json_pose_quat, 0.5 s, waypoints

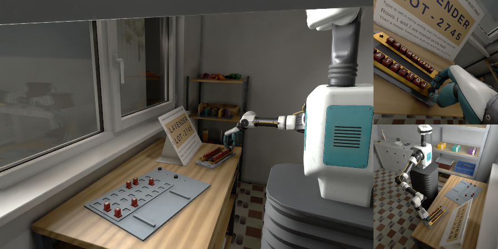R 453 -614 57, 0 0 -100, 98 -20 0, 15, tips 14 30 125, 24 61 125, 6 60 125, -10 42 59, -22 41 54. Base. Camera 134 749 544, 40 -88 -25, -91 -41 2
{"arm": {"position": [0.453, -0.614, 0.057], "rotation": [0.000, -0.775, -0.632, 0.001], "gripper": 0.015, "thumb": [0.014, 0.030, 0.125], "index": [0.024, 0.061, 0.125], "middle": [0.006, 0.060, 0.125], "ring": [-0.010, 0.042, 0.059], "little": [-0.022, 0.041, 0.054]}, "base": [0.000, 0.000, 0.000]}

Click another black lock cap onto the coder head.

{"arm": {"position": [0.465, -0.580, 0.080], "rotation": [0.001, -0.775, -0.632, 0.000], "gripper": 0.030, "thumb": [0.014, 0.024, 0.124], "index": [0.024, 0.069, 0.125], "middle": [0.006, 0.069, 0.125], "ring": [-0.010, 0.042, 0.062], "little": [-0.021, 0.039, 0.057]}}
